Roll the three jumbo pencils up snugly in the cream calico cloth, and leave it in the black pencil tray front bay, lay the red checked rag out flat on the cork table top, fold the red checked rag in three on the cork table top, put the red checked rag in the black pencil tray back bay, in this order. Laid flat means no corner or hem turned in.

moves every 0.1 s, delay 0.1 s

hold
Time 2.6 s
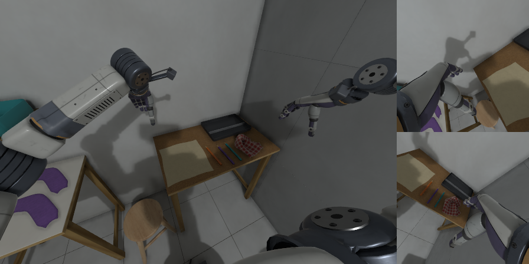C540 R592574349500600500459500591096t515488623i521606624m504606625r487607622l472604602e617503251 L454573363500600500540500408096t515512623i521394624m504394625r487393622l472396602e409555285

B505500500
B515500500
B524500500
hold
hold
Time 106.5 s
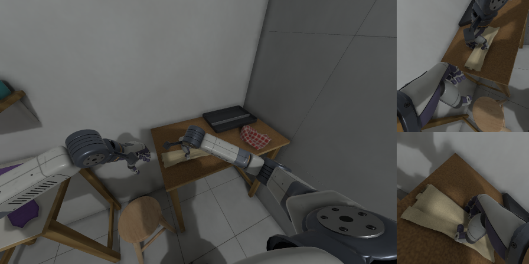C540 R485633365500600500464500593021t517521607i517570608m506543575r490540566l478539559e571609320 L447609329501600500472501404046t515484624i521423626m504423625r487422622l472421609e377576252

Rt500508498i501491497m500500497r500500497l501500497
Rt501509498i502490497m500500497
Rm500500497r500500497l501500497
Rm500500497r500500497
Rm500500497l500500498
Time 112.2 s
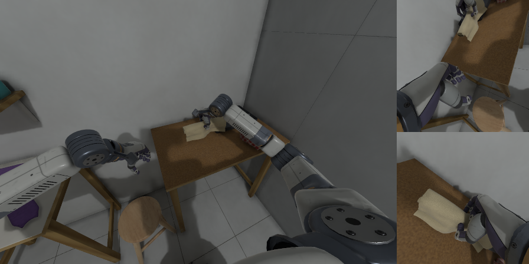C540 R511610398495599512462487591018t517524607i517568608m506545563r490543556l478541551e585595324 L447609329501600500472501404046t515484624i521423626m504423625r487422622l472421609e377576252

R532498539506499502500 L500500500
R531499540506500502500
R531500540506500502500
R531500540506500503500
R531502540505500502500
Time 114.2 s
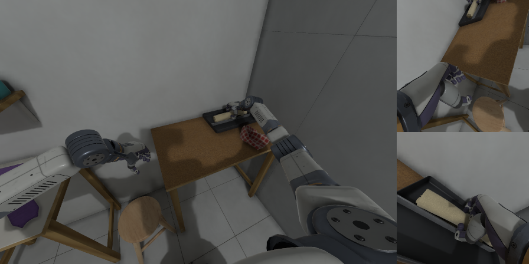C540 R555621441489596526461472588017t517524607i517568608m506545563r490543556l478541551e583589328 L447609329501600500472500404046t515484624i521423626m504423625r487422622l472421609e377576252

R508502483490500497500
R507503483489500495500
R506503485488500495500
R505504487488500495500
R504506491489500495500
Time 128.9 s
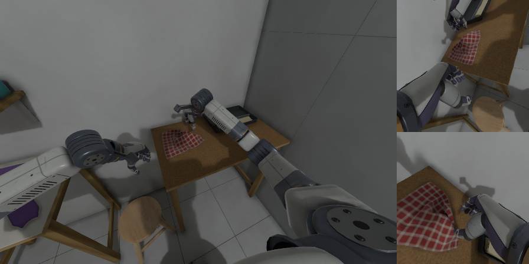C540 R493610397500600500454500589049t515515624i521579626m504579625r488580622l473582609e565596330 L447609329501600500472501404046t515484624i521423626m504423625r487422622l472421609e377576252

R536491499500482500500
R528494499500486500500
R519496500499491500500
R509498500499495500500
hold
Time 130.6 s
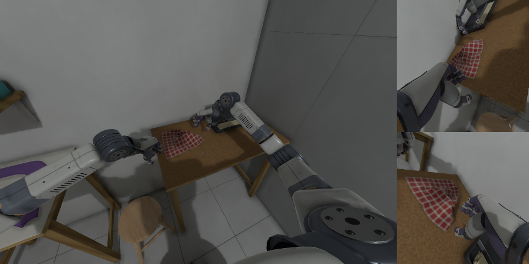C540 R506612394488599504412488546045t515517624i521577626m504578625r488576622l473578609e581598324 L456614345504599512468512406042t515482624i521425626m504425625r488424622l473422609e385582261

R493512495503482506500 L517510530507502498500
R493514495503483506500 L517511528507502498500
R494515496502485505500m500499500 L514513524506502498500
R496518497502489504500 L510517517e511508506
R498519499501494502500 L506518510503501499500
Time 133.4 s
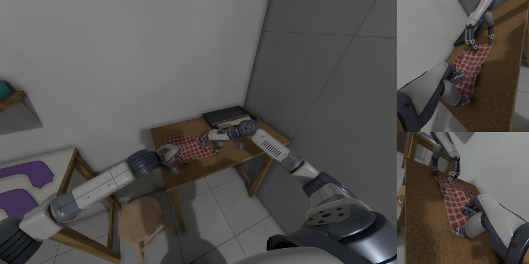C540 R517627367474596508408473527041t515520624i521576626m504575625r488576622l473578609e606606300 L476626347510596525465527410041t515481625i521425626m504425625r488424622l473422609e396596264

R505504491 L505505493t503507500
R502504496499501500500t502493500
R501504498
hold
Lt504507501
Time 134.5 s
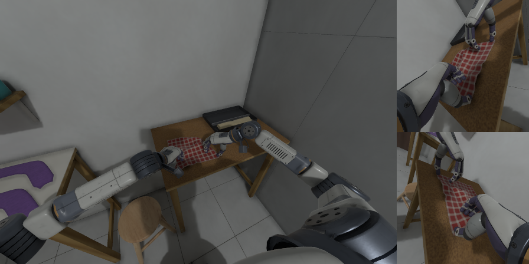C540 R520627362480598506406479526043t515517624i521576626m504575625r488576622l473578609e609603300 L479627344508598519464521409043t516483625i521425626m504425625r488424622l473422609e397595266

R498505499497492489500 L501506501489500504500t501505500
R499506499498494490500t500497500 L501506501491500503500
R499506500499497492500 L500506501493500503500t500503500
R499505500499499495500 L500505500495500502500t500502500
R500505500499500497500t499498500 L499505500497500501500t499501500i500502499r500504500l500503500
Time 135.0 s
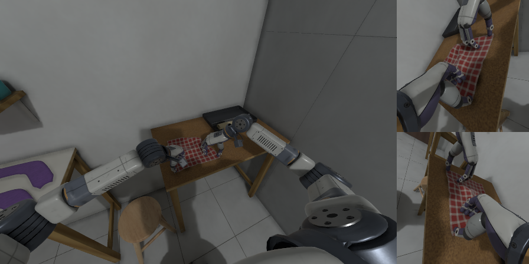C540 R519628361497600501401497515045t516516625i521576626m504575625r488576622l473578609e603601308 L479628344502600503464504407045t517485624i521425626m504425625r488424622l473422609e402591272

R500504500t499499500 L499504500498500501500t499499500r500507500l500507500
Rt499500500i500499500r500496500l500496500 L499504500t499499500i500502500
Rt499501500r500494500l500494500
Rt499502500
Lt499498500
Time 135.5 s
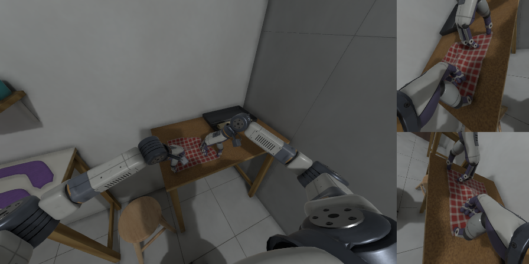C540 R519628361500600500401500514044t516516624i521576626m504575625r488573622l473574609e602601309 L479628344500600500464500407043t516484624i521427625m504425625r488431622l473429609e402590274

Ri500499500 Lm500501500
Li500501500r500501500
Rt500506499i500496499m500498500 Lt499494500i500503500m500502500l500501500
R499504501t500512498i500493499m500497499r500499500l500499500 L499504501t500488499i500507499m500504500
R498504501t501518497i500490498m500495499 L500504502t501482497i500510498m500505499r500501500
R497503501t501516497i500491499m500495499r500498500l500498500 L500504503t501483497i500510498m500506499r500503500l500503500
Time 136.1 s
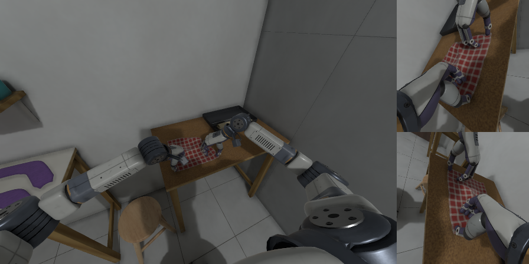C540 R519629361500600500401500514034t515523623i521571625m504573625r488570622l472572609e602601309 L479628345500600500464500407033t515477624i521431625m504428625r488432622l473430609e402590274

R498503501t501511498i500492499m500495500r500497500l500497500 L500503503t501488497i499508498m500506499r500504500l500504500
R499503501t500507499i500493499m500495500r500496500l500496500 L500503502t500493498i499507499m500505500r500505500l500505500
R499503500t500505499i500493499m500495500r500495500l500495500 L500503502t500495499i499507499m500504500r500504500l500504500
R498502500t500504499i500493499m500496500r500496500l500495500 L500502502m500503500r500504500l500504500
R498502501t500504499i499493499m500496500r500496500l500496500 L500502502t500497499i500505499m500503500r500503500l500503500
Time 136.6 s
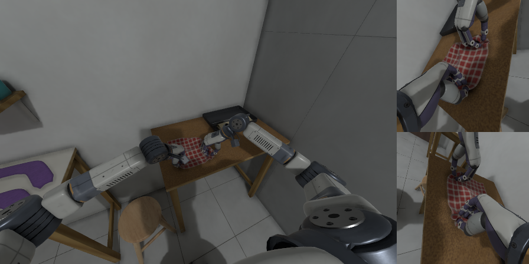C540 R517629361499600500401499514010t516539621i521563624m504565624r488564622l472566609e601602309 L480629346501600501464501407007t516461620i520441623m504436624r488438622l473436609e403590274

Rm500497500r500497500l500497500 Lt500497499i500505499m500503500r500503500l500503500
R499502500t500503500i500495499m500497500r500497500l500497500 L500502502t500497499m500503500r500503500l500503500
R498502500t500503500m500497500r500497500l500497500 L500502502t500497500i500503500r500503500
R498502500t500503499i500496499r500497500 L500502502t500496499m500502500l500502500
R498502501t500504499i500496500m500497500r500497500l500497500 L500502502i500504499m500502500r500502500l500502500
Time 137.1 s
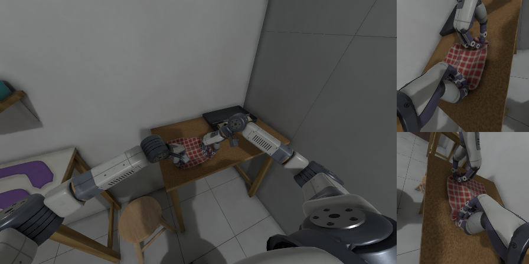C540 R516629361499600500401499514001t516542621i521557623m504560624r488559622l472561609e600602309 L480629347501600500464501407002t516459621i520445623m504441623r488442622l472440609e404590275

R498502501 L500502503t500494499m500502500r500502500l500502500
R497502501t500505499i500496499m500498500r500498500 L500502503i500504499m500502500l500502500
Rt500506498i500495498m500497499r500498500l500498500 L500502502i500505499r500502500
R498502500t501507498r500498500l500498500 L500502501t500493498i500506499m500502500r500502500l500502500
Rm500497500r500498500 Lm500502500r500502500l500502500
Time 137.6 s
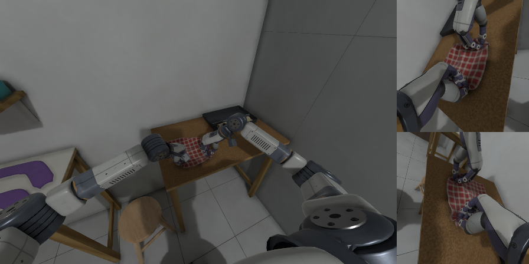C540 R515629361500600500401500514000t516543621i521555623m504558624r488556622l472558609e599602310 L480629348501600500464501407000t516459622i521445624m504443623r488445622l472443609e405590275

Rt501506498i499496499 Lt501492497i500506498m500502500r500502500l500502500
Rt501506498l501499500 Lt501491497i500507498m500502500l500502500
Rt501507498i499495499m500497499r500499500l501498500
Lt500490497m500502500r500501500
Rm500497499r500498500 L500503500i499507498r500502500l500501500
Rt501508497i500494498l500499500 Lt500489496i499508497m500502499
R500502501m500496499 L500502500m500503499l500502500
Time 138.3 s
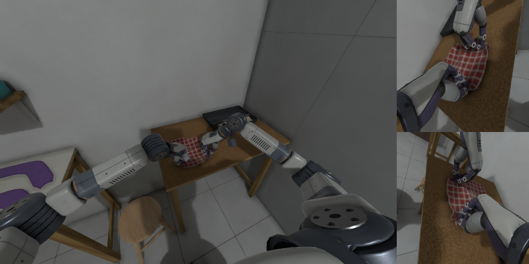C540 R515629361500600500401500514000t516544621i520554624m504557624r488553622l473555609e599602310 L480628348501600501464501407000t516460623i521446625m504446624r488449622l472446609e405590275

R500498501r500499500l500499500 L500498500r500501500
R500493501 L500494500
R500489500r500499500l500499500 L500489500t500488496i499509497
R500488500i500494498m500497499 L500488500
R500492500 L500492500
Lr500501500l501501500
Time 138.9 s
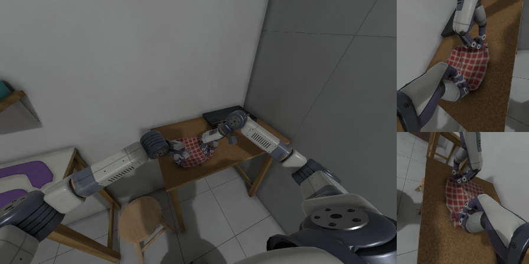C540 R515625361500600500401500515000t515545621i521554624m504554624r488551622l473553609e599601311 L480625348500600500464500407000t516460623i520445625m504447624r488450622l472448609e405588276

R500500500t501507497r500499500l500499500 Lt501488495i500510496m500503499
hold
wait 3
R497500501500501500500t501507498i499494498r500501500l500501500
R494500502500502500500t501499500i499500499m500503500r499506501l499506501
R492500503500502500500t500486503i500511501m500512501r500511500l499512501
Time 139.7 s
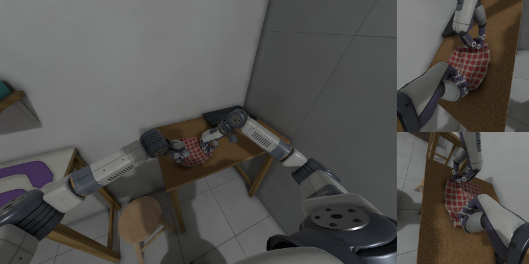C540 R515624361500600500401500515000t515545621i521553624m504554624r488550622l472552609e598601311 L480624348500600500464500407000t517460623i521446625m504448624r488451622l473449609e405588276

R494502503500502500500t500478503i500515501m500514501r500520500l500519500
R496503501t500480503i500516501m500514501
R499503500t500488501
R500503500l501504500
R500503500
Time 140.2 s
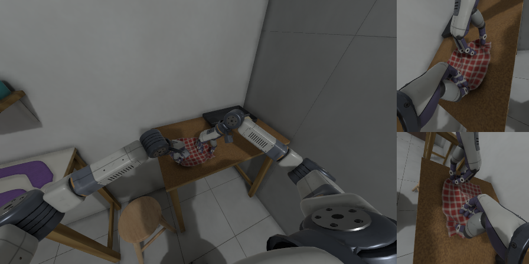C540 R512625362500600500402500517032t515524625i521571625m504571625r487571622l472572609e596602312 L480624348500600500464500407000t517460623i521446625m504448624r488451622l473449609e405588276

R500504500l500501500
R500504500
R500504500
R500504500
R500505500
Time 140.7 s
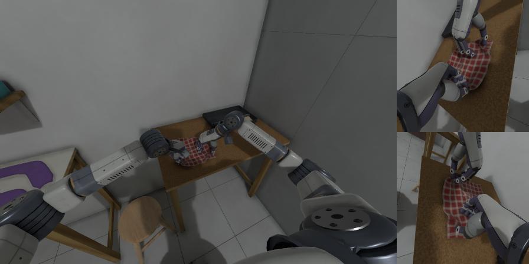C540 R512627362500600500402500517035t515522625i521572625m504572625r487572622l472574609e596603312 L480624348500600500464500407000t517460623i521446625m504448624r488451622l473449609e405588276

R500506500
R500505500
R500504500
hold
hold
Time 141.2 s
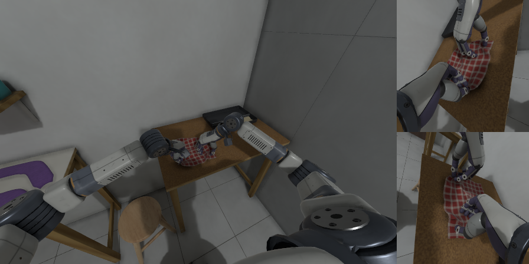C540 R512628363500600500402500518035t515522624i521572625m504572625r487572622l472574609e597603312 L480624348500600500464500407000t517460623i521446625m504448624r488451622l473449609e405588276

R499504500t500505500i500495500m500495500r500494500l500495500
R498504500
R498504501i500495500m500495500r500494500l500495500
R497504501t500506500i500495500m500495500r500494500l500495500
R497504501i500495500m500495500r500494500l500495500
R497505501t500506500i500495500m500495500r500494500l500495500
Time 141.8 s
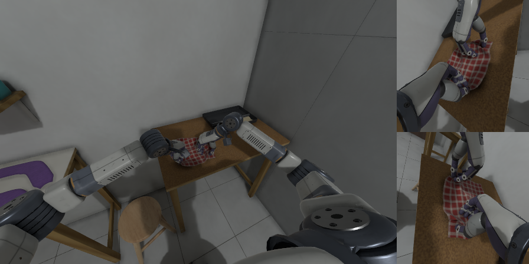C540 R511628363500600500402500518027t515524625i521566625m504566625r487565622l472568609e596603312 L480624348500600500464500407000t517460623i521446625m504448624r488451622l473449609e405588276

R497505501t500507500i500495500m500495500r500494500l500494500
R497505500t500504500i500495500m500495500r500494500l500494500
R497505500t500501499i500495500m500494500r500494500l501494500
R497505500t501500499i500494500m500494500r500494499l501494500
R496505501i500494500m500494500r500494499l500494500
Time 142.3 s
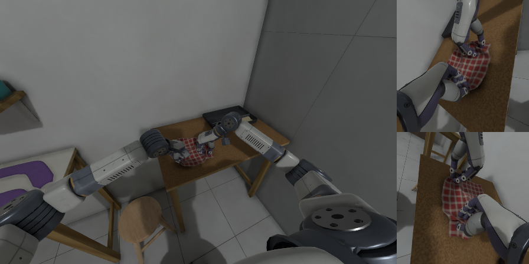C540 R510628363500600500402500518016t514527625i521558626m504557626r487555622l472559609e595604313 L480624348500600500464500407000t517460623i521446625m504448624r488451622l473449609e405588276

Ri500494500m500494500r500494500l500494500
R498504500i500494499m500494500l500494500
R499504500i500494499m500495500
Rt501509499i500497499m500499499
Rt502516497i499495498m501498499
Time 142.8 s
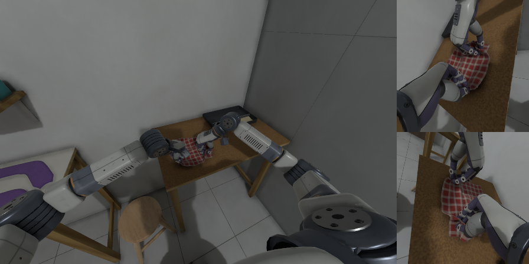C540 R509628363500600500402500517007t514527624i521549625m504548625r487547622l472550610e594604313 L480624348500600500464500407000t517460623i521446625m504448624r488451622l473449609e405588276

Rt502522494i499492497m501496498
hold
Rm500495498
Rt502518495
hold
Ri499491496
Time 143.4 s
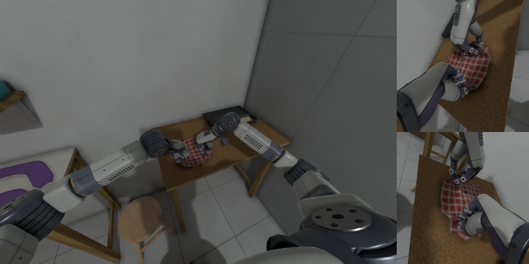C540 R509628363500600500402500517000t515533624i521547625m504547625r487547622l472549609e594604313 L480624348500600500464500407000t517460623i521446625m504448624r488451622l473449609e405588276

Rt502518494m501495498
R500503500
R500500500
R500496500
R500491500m500494497
R500488500 L500499500
R500490500
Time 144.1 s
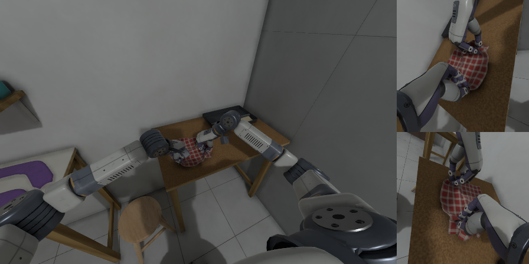C540 R509626363500600500402500517000t515534624i521547625m504548626r487547622l472549609e594603313 L480624348500600500464500407000t517460623i521446625m504448624r488451622l473449609e405588276

R500494500
hold
hold
hold
R499495502 L499495502501500500500
R499488505501500500500 L498488505
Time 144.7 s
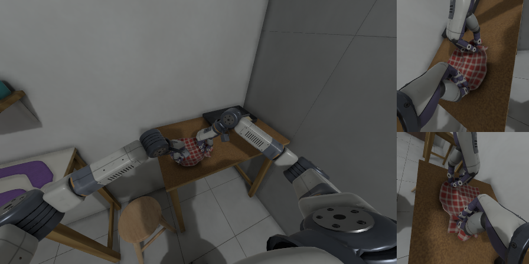C540 R509624363500600500402500517000t515534624i521547625m504548626r487547622l472549609e593602314 L480624348500600500464500407000t517460623i521446625m504448624r488451622l473449609e405588276

R498478508502501501500 L496478509502501501500e498485505
R497470511503501501500 L495471511503501501500e499481507
R496462514504501502500 L493462515504501502500e499477508
R495457516504500502500 L492456517504501502500e501474509
R495454517504500502500 L492453519504501502500
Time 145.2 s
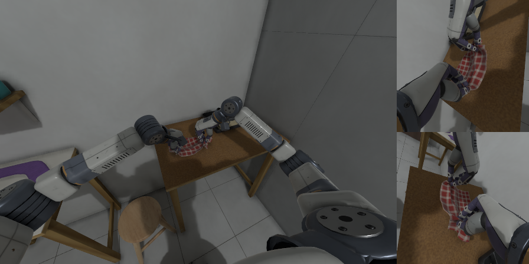C540 R507609368498600505402497519000t515534624i521547625m504548626r487547622l472549609e591598319 L478610354498600505462504407000t517460623i521446625m504448624r488451622l473449609e404580278

R495455518505500502500 L492455520504501502500
R493458521506500502500 L491458523506502502500
R491462525507500503500 L489461526507502503500
R489467530508500503500 L487466531508501504500
R487470535509499504500 L485470535509501504500
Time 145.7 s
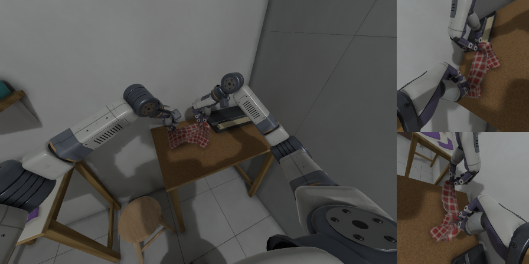C540 R503588380493599514402491518000t515534624i521547625m504548626r487547622l472549609e582590328 L473588366494599514460511409000t517460623i521446625m504448624r488451622l473449609e406568283

R485473538510499504500 L484473538511502504500
R484476539511499505500 L483476539511502505500
R484480539511499505500 L484480538511501505500e510486506
R485485537511498504500 L485485537511501505500
R485492535511498504500 L485492535511502505500
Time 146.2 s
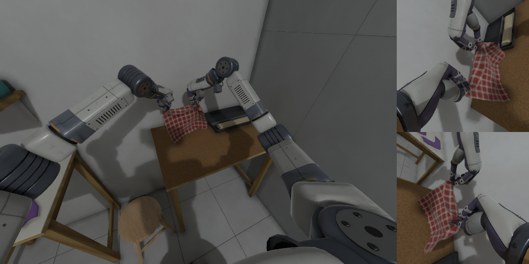C540 R495575399485594531403481513000t515534624i521547625m504548626r487547622l472549609e570581335 L464575385487594532456523413000t517460623i521445625m504448624r488451622l473449609e411559286

R485496533511498504500 L485497533510502504500
R488502529509499504500 L487502528508502503500
R490503524507499503500 L490504524507501503500
R493504517505499502500 L493504517506501503500
R495502511504499501500 L495502511504501502500
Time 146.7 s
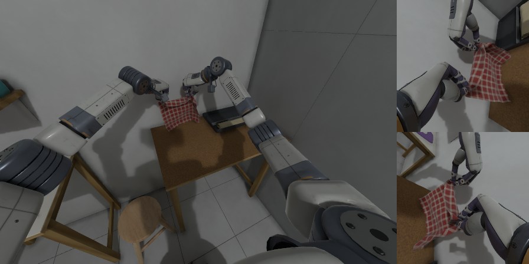C540 R489574415479587544404473507000t515534624i521547625m504548626r487547622l472549609e561579337 L458574401482587545452532419000t517460623i521445625m504448624r488451622l473449609e417559289

L497501505
L499500502501500500500
hold
hold
hold
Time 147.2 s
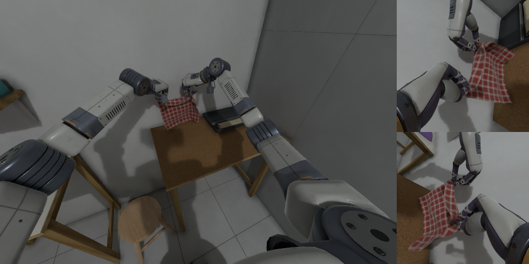C540 R488574417478586546404473505000t515534624i521547625m504548626r487547622l472549609e559578337 L457574403481586548451534420000t517460623i521445625m504448624r488451622l473449609e418560289

hold
hold
hold
hold
hold
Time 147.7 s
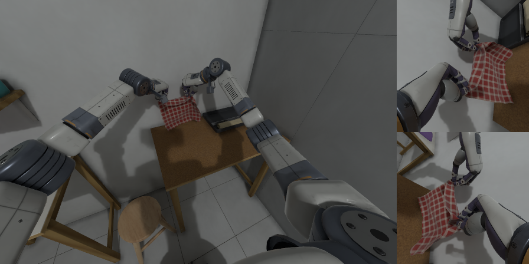C540 R488574417478586546404473505000t515534624i521547625m504548626r487547622l472549609e559579337 L457574403481586548451534420000t517460623i521445625m504448624r488451622l473449609e418560289

hold
hold
hold
hold
hold
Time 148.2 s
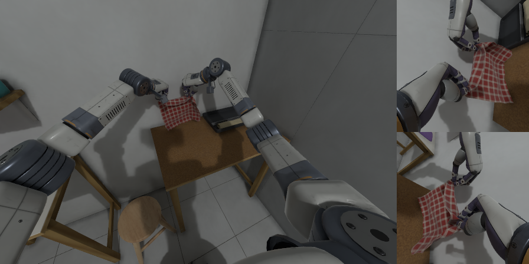C540 R488574417478586546404473506000t515534624i521547625m504548626r487547622l472549609e559579337 L457574403482586548451534420000t517460623i521445625m504448624r488451622l473449609e418560289

hold
hold
hold
hold
hold
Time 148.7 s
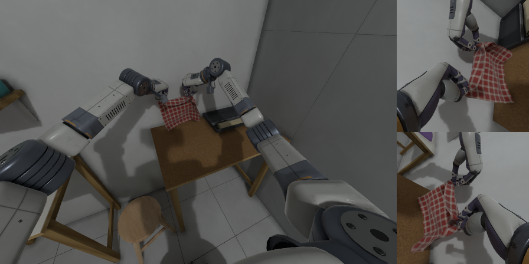C540 R488574417478586546404473506000t515534624i521547625m504548626r487547622l472549609e560579337 L457574403482586548451534420000t517460623i521445625m504448624r488451622l473449609e418560289

hold
hold
hold
hold
hold
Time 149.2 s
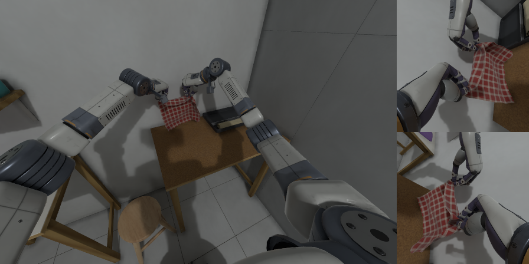C540 R488574417478586546404473505000t515534624i521547625m504548626r487547622l472549609e560579337 L457574403482586548451534420000t517460623i521445625m504448624r488451622l473449609e418560289

hold
hold
hold
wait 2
R502504494498501500500 L502504494498500499500
R505509487495501499500 L505509486495499498500
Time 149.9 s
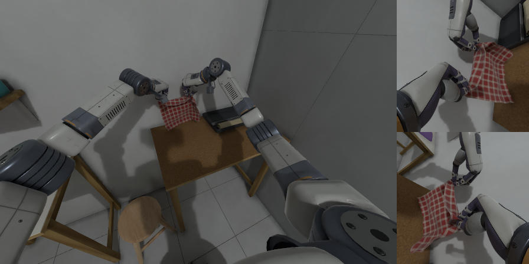C540 R488574417478586546404473506000t515534624i521547625m504548626r487547622l472549609e560579337 L457574403482586548451534420000t517460623i521445625m504448624r488451622l473449609e418560289

R509516475492502497500 L509516474491498496500
R511520466489502495500 L512521466489497495500e484509492
R514526460487503494500 L514525461487497494500e483509491
R515528459486502494500 L515527459487497494500
R515531459487502495500 L515531459487498494500
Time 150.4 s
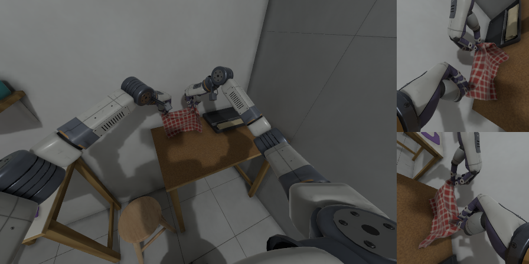C540 R493585401486594531403481514000t515534624i521547625m504548626r487547622l472549609e568585334 L462585387487594532456523413000t517460623i521445625m504448624r488451622l473449609e412564286

R515529462488501496500 L516531462488499495500
R515531464489501496500 L516531464489499496500
R516532465490501496500 L516532465490499496500
R515534465491501496500 L516533465491499496500
R515534466491500496500 L515534466491500496500
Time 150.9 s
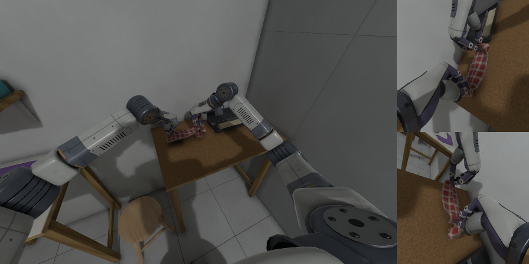C540 R502601381494599513402491519000t515534624i521547625m504548626r487547622l472549609e580594327 L471601367495599513460510409000t517460623i521446625m504448624r488451622l473449609e407573282

R514533467491500496500 L514533467492500496500e495517492
R514532468492500496500 L514533468492500497500
R513527470493500497500 L513527470493500497500
R513522472493500497500 L513522472493500497500
R511516475494500498500 L511516475494500498500
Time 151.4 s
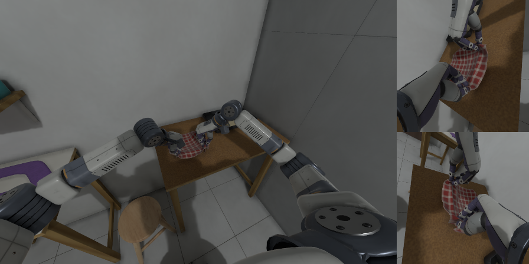C540 R509617364500600500402500519000t515534624i521547625m504548626r487547622l472549609e591600317 L478617350501600500461501408000t517460623i521446625m504448624r488451622l473449609e404583277

R509513479496500498500 L509513479496500498500
R506512485 L507512485498500499500i499510497
R504513490500500500500 L504513490500500500500
R502514495502500501500 L502514496502500501500t500487495
R501514499503500501500 L501514499503500502500r500501500
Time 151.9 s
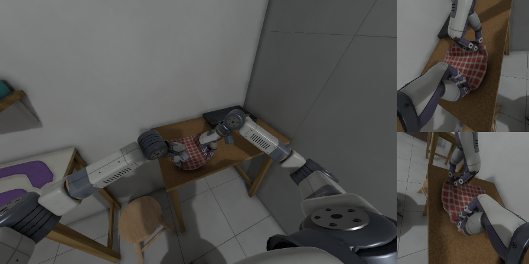C540 R513624355502600496402503519000t515534624i521547625m504548626r487547622l472549609e598602311 L482624342502600496461498408000t516460623i521446626m504448624r488451622l473449609e403588275

R500511501503500501500 L500511500
R500508501 L500507501502500501500i499511496l500501500
R500504500501500501500 L499504501
hold
hold
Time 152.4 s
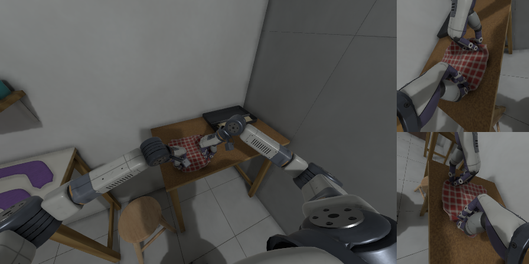C540 R513628356500600499402500520000t515534624i521547625m504547626r487547622l472549609e600603309 L482628342501600500461500408000t516460623i521446626m504448624r488452622l473450609e403591274

hold
R500496502 L499495503
R499490505501500500500 L499489506501500500500
R497479510502500501500 L497479510502500501500
R495471514503500501500 L496471513503500502500
R494462519503500501500 L494463518503500502500e501475511
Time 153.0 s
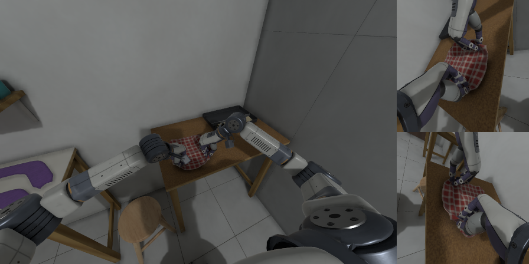C540 R512624358500600501402499520000t515534624i521547625m504548626r487547622l472549609e599602310 L481624344500600501461501408000t516460623i521446626m504448624r488452622l473450609e404589275

R493458522504500502500 L494459522504501502500
R493457525505500502500 L493457526505501502500
R493458526506499502500 L493458526505500502500
R492457528506499503500 L491458528506500502500
R491459528506500503500 L492459528506500503500
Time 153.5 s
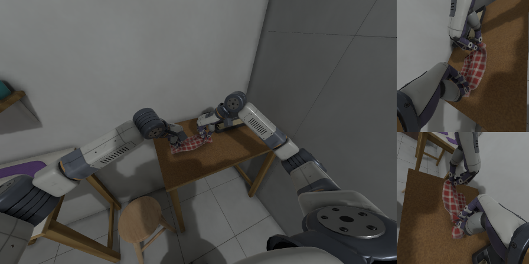C540 R509603369497600508402495519000t515534624i521547625m504548626r487547622l472549609e591596320 L478604356496600508460506409000t516460623i521446626m504448624r488452622l473450609e405577280

R491461530506500503500 L491461530507500503500
R490463531507500503500 L490463531507501503500
R488468534508499503500 L487468533508501503500
R486472536509499503500 L485472536508501504500e510481507
R484476538509499504500 L484476539509501504500e511482507
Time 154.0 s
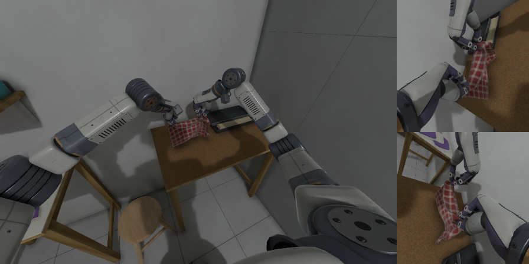C540 R503584385491598519402488517000t515534624i521547625m504548626r487547622l472549609e579587330 L473585371492598519459514410000t516460623i521446626m504448624r488452622l473450609e410566285

R483479539509499504500 L483479540510501504500e511486506
R483485538510499504500 L483485537510502504500e511491506
R484489536510499504500 L484489535510502504500
R486495532510498504500 L486494532509502504500
R488498529509498503500 L487499530509502504500
